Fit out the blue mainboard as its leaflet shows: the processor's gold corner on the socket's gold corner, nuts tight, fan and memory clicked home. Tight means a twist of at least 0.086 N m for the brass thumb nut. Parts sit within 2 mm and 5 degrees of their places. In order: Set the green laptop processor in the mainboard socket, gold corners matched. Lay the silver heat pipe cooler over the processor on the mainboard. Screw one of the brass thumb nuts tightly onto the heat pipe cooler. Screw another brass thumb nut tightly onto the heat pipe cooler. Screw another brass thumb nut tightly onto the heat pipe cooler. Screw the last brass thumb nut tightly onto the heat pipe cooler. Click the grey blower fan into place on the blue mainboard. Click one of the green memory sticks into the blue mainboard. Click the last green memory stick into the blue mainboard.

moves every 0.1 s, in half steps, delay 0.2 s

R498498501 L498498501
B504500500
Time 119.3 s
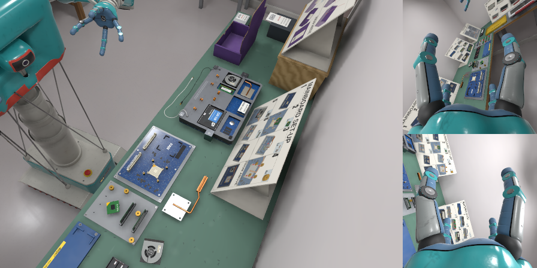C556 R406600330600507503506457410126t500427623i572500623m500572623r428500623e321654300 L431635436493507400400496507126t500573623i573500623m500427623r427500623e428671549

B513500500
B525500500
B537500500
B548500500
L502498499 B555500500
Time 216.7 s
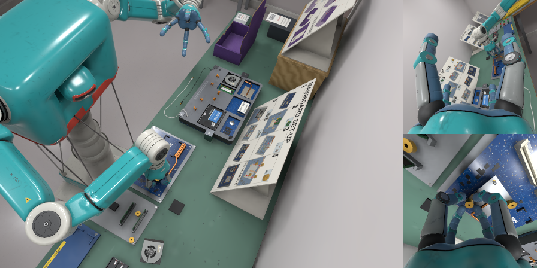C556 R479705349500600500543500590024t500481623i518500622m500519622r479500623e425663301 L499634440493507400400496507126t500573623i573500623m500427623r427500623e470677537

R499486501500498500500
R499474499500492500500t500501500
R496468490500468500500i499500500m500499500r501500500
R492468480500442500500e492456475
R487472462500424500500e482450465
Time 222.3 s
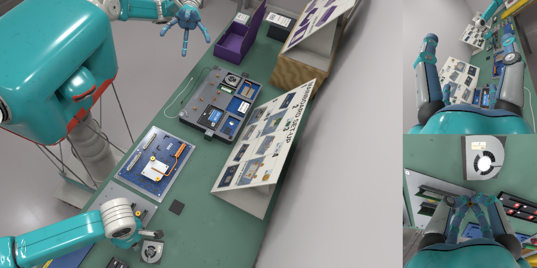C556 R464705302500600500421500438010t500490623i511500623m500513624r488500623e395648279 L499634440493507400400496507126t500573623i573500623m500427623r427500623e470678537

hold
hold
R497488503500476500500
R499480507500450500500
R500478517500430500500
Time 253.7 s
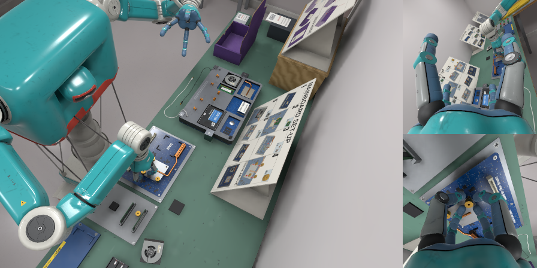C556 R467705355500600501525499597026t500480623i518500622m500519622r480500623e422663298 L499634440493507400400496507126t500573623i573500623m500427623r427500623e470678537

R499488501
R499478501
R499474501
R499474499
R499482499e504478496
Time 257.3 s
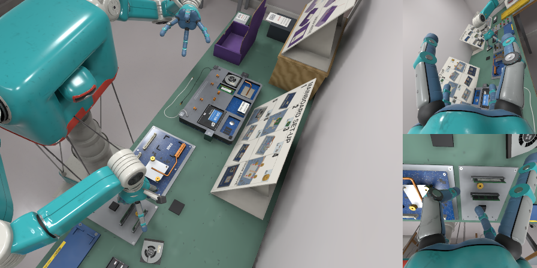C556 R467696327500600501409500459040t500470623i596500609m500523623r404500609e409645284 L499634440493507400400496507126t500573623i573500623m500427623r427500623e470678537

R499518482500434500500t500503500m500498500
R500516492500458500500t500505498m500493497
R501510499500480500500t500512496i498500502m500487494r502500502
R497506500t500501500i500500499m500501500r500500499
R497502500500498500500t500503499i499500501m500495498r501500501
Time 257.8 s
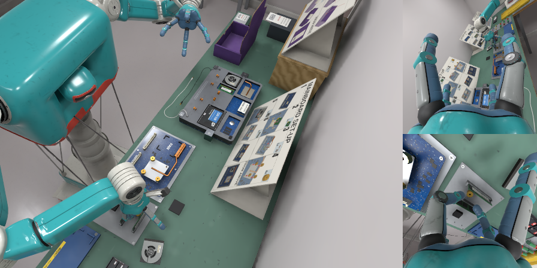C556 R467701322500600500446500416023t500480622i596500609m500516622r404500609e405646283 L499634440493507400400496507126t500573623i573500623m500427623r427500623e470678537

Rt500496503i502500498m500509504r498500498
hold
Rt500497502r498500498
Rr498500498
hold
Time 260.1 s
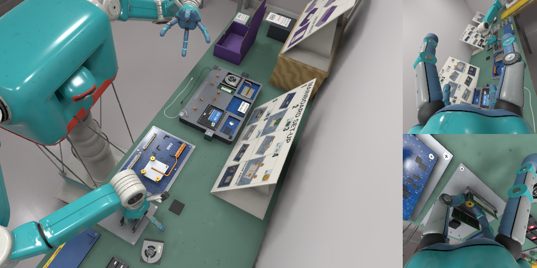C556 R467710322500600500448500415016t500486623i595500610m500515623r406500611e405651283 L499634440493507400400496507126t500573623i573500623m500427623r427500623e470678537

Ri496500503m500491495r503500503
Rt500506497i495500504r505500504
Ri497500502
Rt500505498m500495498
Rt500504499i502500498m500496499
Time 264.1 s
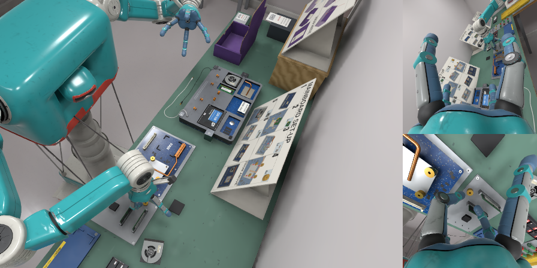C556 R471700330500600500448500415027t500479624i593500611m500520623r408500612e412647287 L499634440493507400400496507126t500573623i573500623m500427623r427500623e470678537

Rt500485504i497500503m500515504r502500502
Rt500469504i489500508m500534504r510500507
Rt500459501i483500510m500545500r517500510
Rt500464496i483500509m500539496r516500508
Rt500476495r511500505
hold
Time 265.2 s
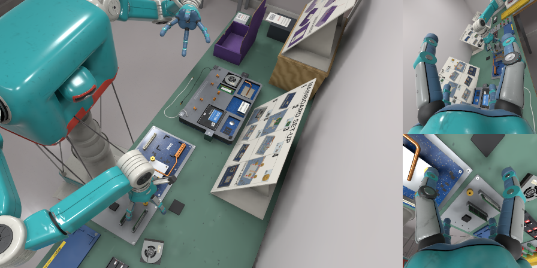C556 R471700330500600500448500415126t500427623i573500623m500572623r427500623e412647287 L499634440493507400400496507126t500573623i573500623m500427623r427500623e470678537

R499506499t500510499i489500499m500490499r511500499
R497504500t500507499i489500499m500490499r511500499
Rt500506500i489500500m500489500r511500500
Rt500505500i488500500m500488500r512500500
Rt500505500i487500500m500488500r513500500
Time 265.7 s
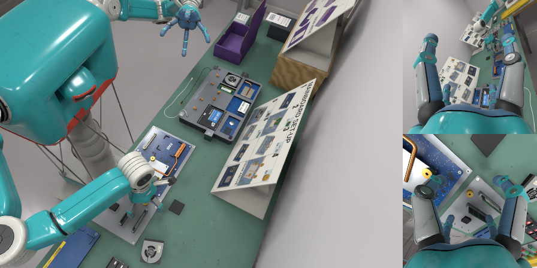C556 R471702330500600500448500415101t500443623i556500623m500557623r444500623e412648287 L499634440493507400400496507126t500573623i573500623m500427623r427500623e470678537

Rt500506500i488500500m500488500r512500500
Rt500508500i488500500m500488500r512500500
Rt500509500i488500500m500488500r512500500
Rt500509500i488500500m500488500r512500500
Rt500511500i488500500m500488500r512500500
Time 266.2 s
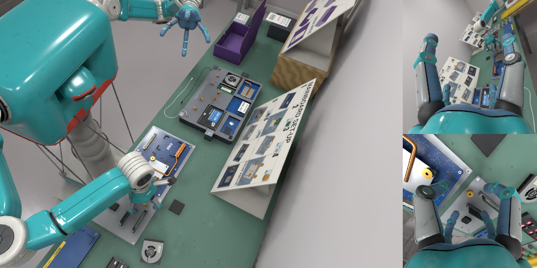C556 R471702330500600500448500415074t500452623i539500623m500539623r461500623e412648287 L499634440493507400400496507126t500573623i573500623m500427623r427500623e470678537

Rt500512500i488500500m500488500r512500500
Rt500512500i490500500m500489500r510500500
Rt500512500i495500500m500494500r505500500
Rt500512500i496500500m500495500r504500500
Rt500502499i495500498m500495498r505500498
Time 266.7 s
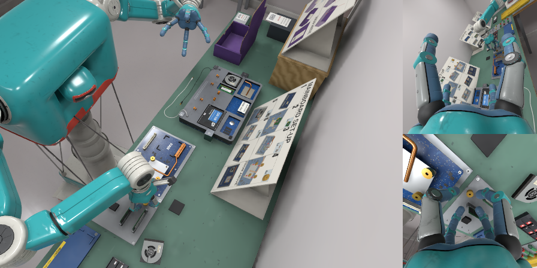C556 R471702330500600500448500415041t500469623i522500623m500523624r478500623e412648287 L499634440493507400400496507126t500573623i573500623m500427623r427500623e470678537

Rt500504498i490500496m500490496r510500496
Rt500501500i499500500m500499500r501500500
Rt500506499i497500499m500496499r503500499
Rt500506499i496500499m500496499r504500499
Rt500501500i503500501m500503501r497500501
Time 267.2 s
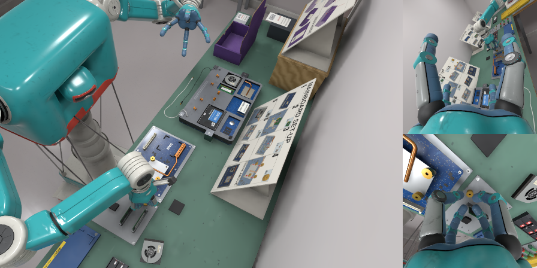C556 R471702330500600500448500415026t500477622i516500622m500516622r484500622e412648287 L499634440493507400400496507126t500573623i573500623m500427623r427500623e470678537

R500498500t500499501i501500501m500501501r499500501
R500508500t500499502i506500502m500506502r494500502
R501518501t500500501
R501524501i503500501r497500501
R500524500
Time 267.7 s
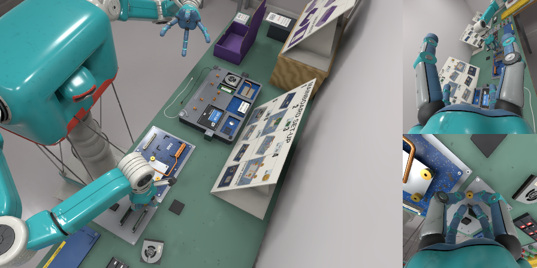C556 R471703330500600500448500415024t500480623i518500622m500517623r482500622e412649287 L499634440493507400400496507126t500573623i573500623m500427623r427500623e470678537

R497522500
R499516501
R499510501
hold
hold
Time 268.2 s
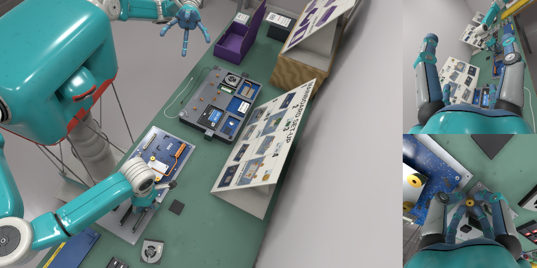C556 R472709330500600500448500415026t500480623i520500623m500520623r480500623e412652287 L499634440493507400400496507126t500573623i573500623m500427623r427500623e470678537

R500498500t500504500i496500500m500496500r504500500
Rt500505500i495500500m500495500r505500500
Rt500505500i495500500m500495500r505500500
Rt500505500i495500500m500495500r505500500
Rt500505500i495500500m500495500r505500500
Rt500505500i495500500m500494500r506500500
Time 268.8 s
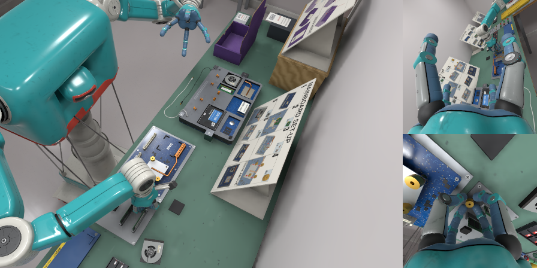C556 R472710330500600500448500415018t500484623i516500623m500516623r484500623e412652287 L499634440493507400400496507126t500573623i573500623m500427623r427500623e470678537

Rt500501500i494500500m500498500r504500500
Rt500504498i494500497m500494497r506500497
Rt500509495i487500492m500486492r513500492
Rt500514492i481500487m500480487r520500487
R499494501t500514491i481500487m500480487r520500487
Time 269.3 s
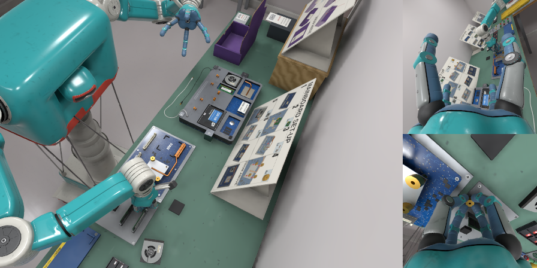C556 R472710330500600500448500415012t500488624i512500625m500513624r487500624e412652287 L499634440493507400400496507126t500573623i573500623m500427623r427500623e470678537

R499480501t500513492i481500488m500481488
R499466501i482500489r519500488
R500460500
R499464499
R497478500
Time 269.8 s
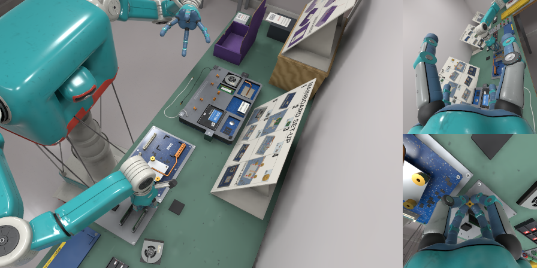C556 R472707330500600500448500415009t500489623i511500623m500512623r488500623e412651287 L499634440493507400400496507126t500573623i573500623m500427623r427500623e470678537

R499490501
hold
hold
R499490501500476500500
R500482503500452500500
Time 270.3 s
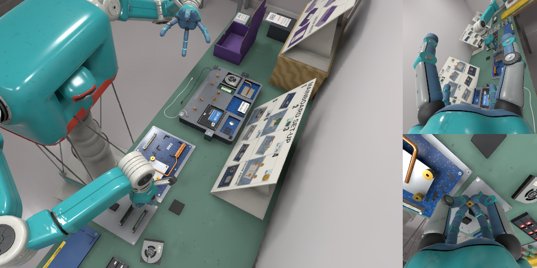C556 R472702330500600500448500415009t500489623i511500623m500512623r488500623e413648287 L499634440493507400400496507126t500573623i573500623m500427623r427500623e470678537

R503478508500434500500
R506480514500424500500
R510482524500418500500e520484511
R513484533500418500500
R514486537500418500500
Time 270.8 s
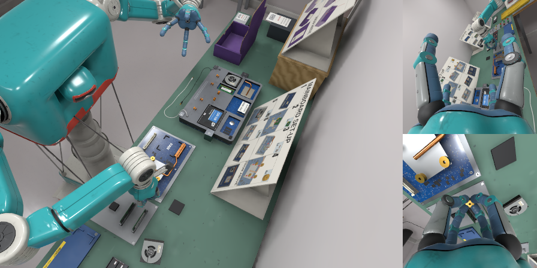C556 R472698332500600500491500400009t500489623i511500623m500512623r488500623e414646288 L499634440493507400400496507126t500573623i573500623m500427623r427500623e470678537

R515490538500418500500
R517492540501418499500
R517494542501418499500
R517496542500418500500
R518498541500418500500
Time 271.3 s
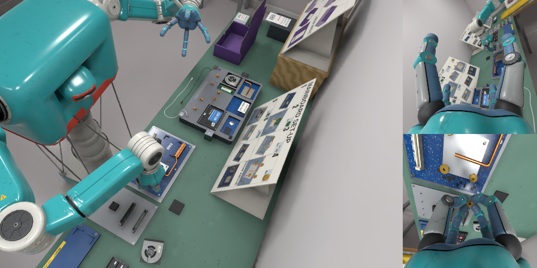C556 R477696342500600500564500424009t500489623i511500623m500512623r488500623e422644293 L499634440493507400400496507126t500573623i573500623m500427623r427500623e470678537

R518502541500418500500
R517504542500416500500
R517504540501418499500
R514506537501418499500
R513512533500420500500
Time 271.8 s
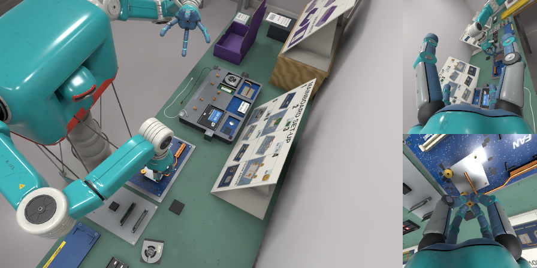C556 R482696353500600500600500491009t500489623i511500623m500512623r488500623e431644301 L499634440493507400400496507126t500573623i573500623m500427623r427500623e470677537

R511514525500428500500
R507514518500450500500
R501512510501472499500
R500508503500488500500
hold
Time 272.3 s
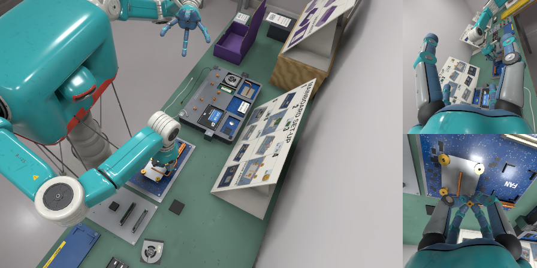C556 R486700361500600500584500555009t500489623i511500623m500512623r488500623e436645307 L499634440493507400400496507126t500573623i573500623m500427623r427500623e470677537

R499498501
hold
hold
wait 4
R499500499501498499500
R499504499
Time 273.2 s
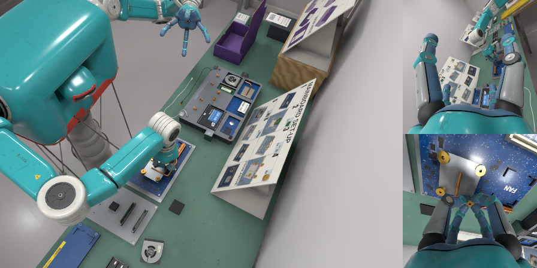C556 R486701361500600500581500559009t500489623i511500623m500512623r488500623e436646308 L499634440493507400400496507126t500573623i573500623m500427623r427500623e470677537

R499504499
R499504501
R499504501
R500504500
R499502499
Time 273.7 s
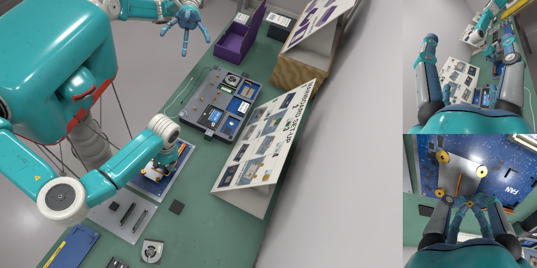C556 R486703361500600501580499560009t500489623i511500623m500512623r488500623e436647307 L499634440493507400400496507126t500573623i573500623m500427623r427500623e470677537

R497502500500508500500
R497500500500548500500
R497500500499590501500
R497500500499610501500
R497500500500616500500
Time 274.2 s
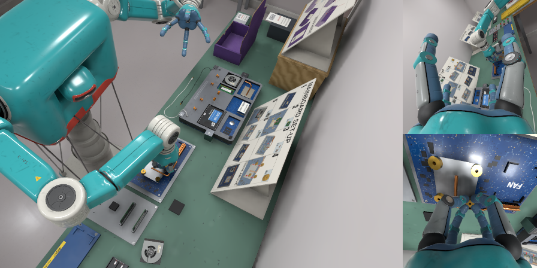C556 R486704361500600501592499539009t500489623i511500623m500512623r489500623e436647307 L499634440493507400400496507126t500573623i573500623m500427623r427500623e470677537

R496500499500616500500
R496500499500616503500
R496500499500616503500
R494500500500616500500e497518500
R494500500500616500500i482499489m500482490r519499489
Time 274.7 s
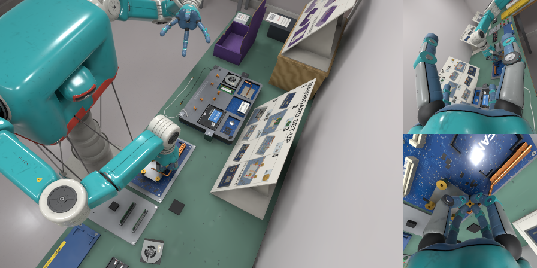C556 R486704361500600501577501436009t500489623i511500623m500511622r489500623e435650307 L499634440493507400400496507126t500573623i573500623m500427623r427500623e470677537

R494500500500616503500
R494500500500616503500
R494500500499618501500
R493502501499618501500e496522504
R493502501500616503500
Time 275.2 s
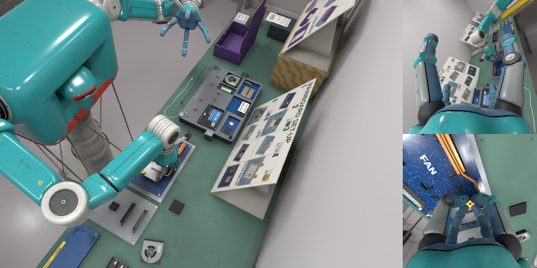C556 R486704361501600501479501402009t500489623i511500622m500512623r489500623e435653308 L499634440493507400400496507126t500573623i573500623m500427623r427500623e470678537

R494502503501616501500
R494502503500616503500
R494502503500616503500i482499490r519499488
R494502503499616501500i481499489r518499488
R496502501499616501500i480499488r517499489
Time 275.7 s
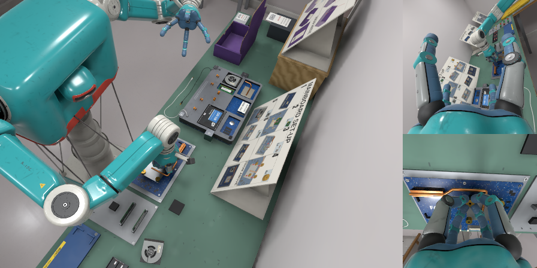C556 R486704362501600501403501475009t500489622i512500623m500511623r490500623e434658309 L499634440493507400400496507126t500573623i573500623m500427623r427500623e470677537

R496502501500616503500i479499487r517499489e500506503
R496504501500618503500i479499487r517499489
R496504501500618503500i480499488m500481489r517499489
R496504501501616501500i480499487r517499489e500502500
R496504501501616501500i480499488r517499489
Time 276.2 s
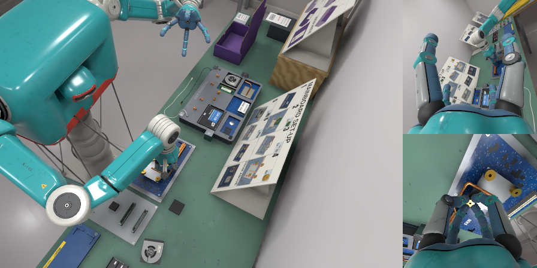C556 R486704361501600500434500575009t500489622i512500623m500512623r490500622e434660310 L499634440493507400400496507126t500573623i573500623m500427623r427500623e470678537

R496504501500616503500i480499488r518499489
R496502501500608503500i480499488r517499489
R496502501500568503500i481499489m501482489r517499490
R496502501500524500500i481499489m501482489r517499490
R496502501500504500500i481499489m501482489r517499490
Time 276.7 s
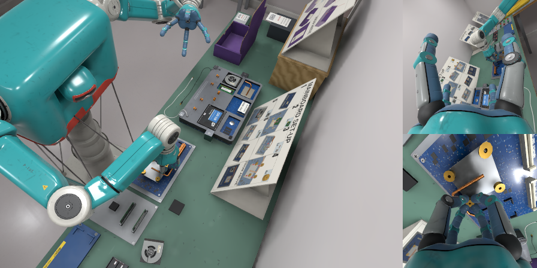C556 R486704361501600501529499596009t500489623i512500623m500511623r489500622e434662311 L499634440493507400400496507126t500573623i573500623m500427623r427500623e470678537

Ri481499489m501482489r517499490
Rt500510495i485499492m501486492r513499493
R496498501t500503499i495500498m500495498r505500498
R493494501t500499500i501500500m500501500r499500500
Rt500498500i502500500m500502500r498500500
R496494501500492500500t500497500i504500500m500503500r497500500
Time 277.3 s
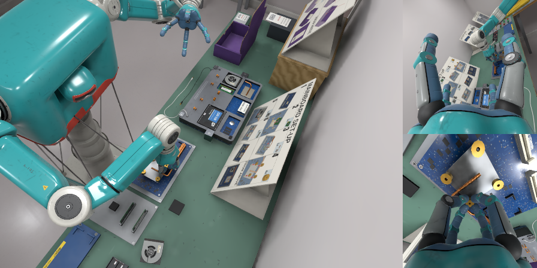C556 R486704361501600501534499594011t500488623i512500623m500512623r488500622e434663311 L499634440493507400400496507126t500573623i573500623m500427623r427500623e470678537

R497492500500454500500t500496500i505500500m500503500r497500500
R499492501500412500500t500495500i506500500m500506500r495500500
R499494501500394500500t500495500r495500500
R500494500501390499500
R500496500501390499500i502500500r499500500
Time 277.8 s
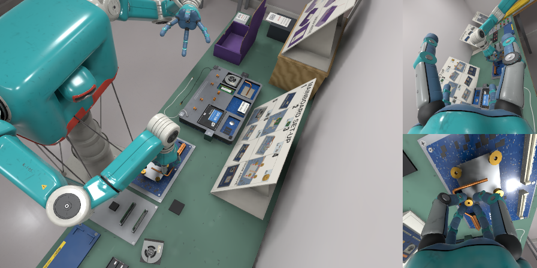C556 R485703362500600500490500600021t500483623i517500623m500517623r482500623e434661310 L499634440493507400400496507126t500573623i573500623m500427623r427500623e470678537

R499496501501390499500
R499498501500390500500
R499498499499392499500
R499496499501392499500
R499496501501390499500
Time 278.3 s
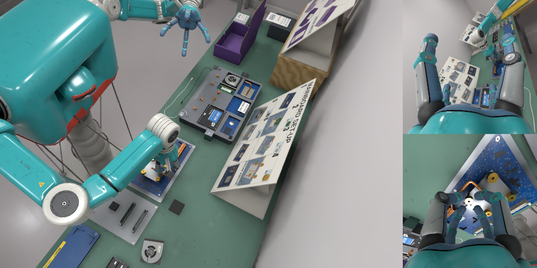C556 R486703361500600501409500542027t500480623i520500623m500520623r480500623e435656309 L499634440493507400400496507126t500573623i573500623m500427623r427500623e470678537

R499498501499390499500
R499496501500390500500
R500496500500390500500
R500498500501390499500
R499498501501390499500
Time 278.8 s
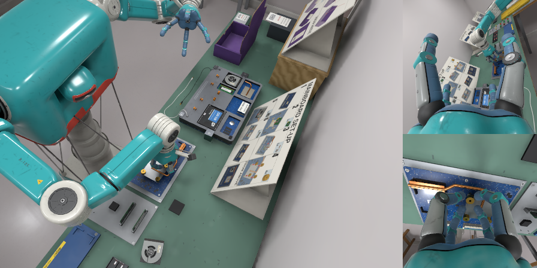C556 R485703362500600501417500444027t500480623i520500623m500520624r480500623e435652308 L499634440493507400400496507126t500573623i573500623m500427623r427500623e470678537

R497498500501390499500
R499496499501390499500
R500496500499390499500
R499496501499390499500
R499498501500392500500
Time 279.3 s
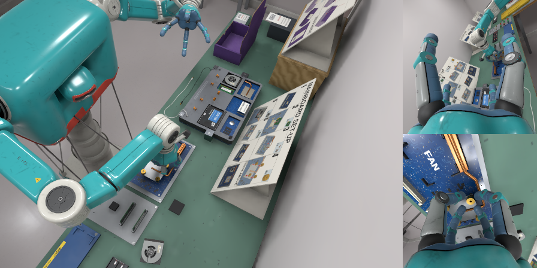C556 R485703361500600501506501400027t500480623i520500623m500520624r480500623e435649307 L499634440493507400400496507126t500573623i573500623m500427623r427500623e470678537

R500498500500390500500
R500498500501390499500
R499498501501390499500
R497500500500392500500
R497500500499390499500
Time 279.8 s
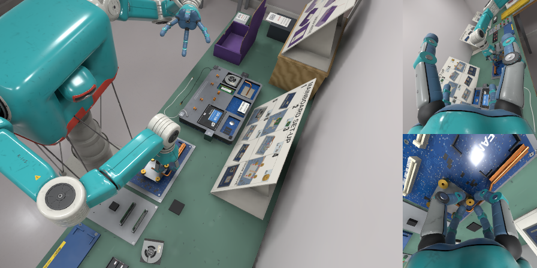C556 R486703361500600501589500454027t500480623i520500623m500520624r480500623e436646307 L499634440493507400400496507126t500573623i573500623m500427623r427500623e470678537

R500500500499398499500
R500502500500436500500
R499504501500478500500t500504500i497500500m500495500r504500500
R499504501500496500500t500505500i496500500m500494500
Rt500505500i496500500r505500500
